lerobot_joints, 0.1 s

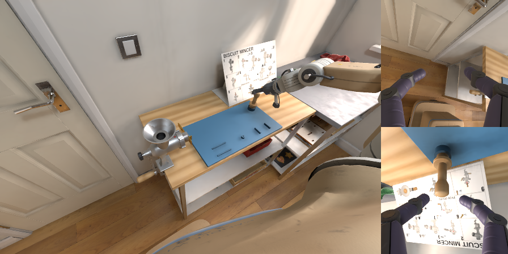R joints 81 81 -101 82 -29 -17 23, 471 -663 157, 62 -30 -72, 46 89 2, 46, tips 0 -31 146, 0 31 147. L joints 119 86 -103 127 -60 -5 -118, 428 380 308, 65 -25 -72, 17 -87 45, 60, tips 0 39 146, 0 -38 146. Torso joints 538. Base. Head -29 49. Camera 86 -39 624, 58 -32 -75, -49 -87 0
{"right_j1.pos": 80.8, "right_j2.pos": 81.4, "right_j3.pos": -101.1, "right_j4.pos": 82.1, "right_j5.pos": -29.0, "right_j6.pos": -17.3, "right_j7.pos": 22.9, "right_grip.pos": 36, "right_thumb_x.pos": 0.0, "right_thumb_y.pos": -31.4, "right_thumb_z.pos": 146.1, "right_index_x.pos": 0.0, "right_index_y.pos": 30.9, "right_index_z.pos": 146.6, "left_j1.pos": 119.3, "left_j2.pos": 85.9, "left_j3.pos": -103.4, "left_j4.pos": 126.9, "left_j5.pos": -59.9, "left_j6.pos": -5.1, "left_j7.pos": -118.0, "left_grip.pos": 47, "left_thumb_x.pos": 0.0, "left_thumb_y.pos": 38.8, "left_thumb_z.pos": 145.9, "left_index_x.pos": 0.0, "left_index_y.pos": -37.5, "left_index_z.pos": 146.3, "t1.pos": 537.6, "forward.pos": 0.0, "left.pos": 0.0, "turn_left.pos": 0.0, "pan.pos": -29.0, "tilt.pos": 48.6}

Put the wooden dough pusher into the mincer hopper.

{"right_j1.pos": 80.6, "right_j2.pos": 81.0, "right_j3.pos": -101.0, "right_j4.pos": 81.5, "right_j5.pos": -29.0, "right_j6.pos": -18.6, "right_j7.pos": 23.1, "right_grip.pos": 37, "right_thumb_x.pos": 0.0, "right_thumb_y.pos": -31.8, "right_thumb_z.pos": 145.6, "right_index_x.pos": 0.0, "right_index_y.pos": 31.3, "right_index_z.pos": 146.5, "left_j1.pos": 119.3, "left_j2.pos": 85.9, "left_j3.pos": -103.4, "left_j4.pos": 127.0, "left_j5.pos": -59.9, "left_j6.pos": -5.1, "left_j7.pos": -118.0, "left_grip.pos": 47, "left_thumb_x.pos": 0.0, "left_thumb_y.pos": 38.9, "left_thumb_z.pos": 145.9, "left_index_x.pos": 0.0, "left_index_y.pos": -37.7, "left_index_z.pos": 146.4, "t1.pos": 537.5, "forward.pos": 0.0, "left.pos": 0.1, "turn_left.pos": 0.0, "pan.pos": -29.0, "tilt.pos": 48.6}
